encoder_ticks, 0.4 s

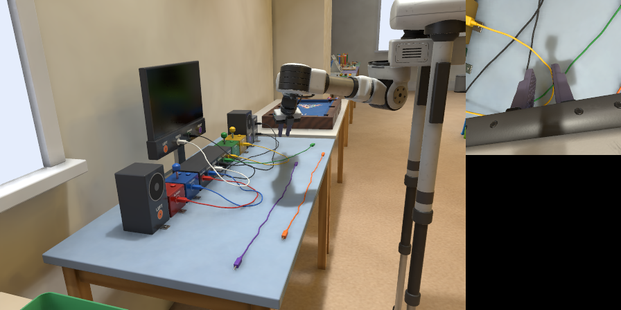R joints -45 103 96 130 -83 -55 -31, 643 -200 111, 23 -36 -90, -84 -53 -1, 25. Torso joints 593. Base. Camera 301 1341 500, 34 -89 -29, -94 -34 -6
1535,3219,3142,3522,1104,1424,1697,25,593,0,0,2048

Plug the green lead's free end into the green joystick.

1656,3203,3137,3502,1063,1429,1810,25,592,0,0,2048
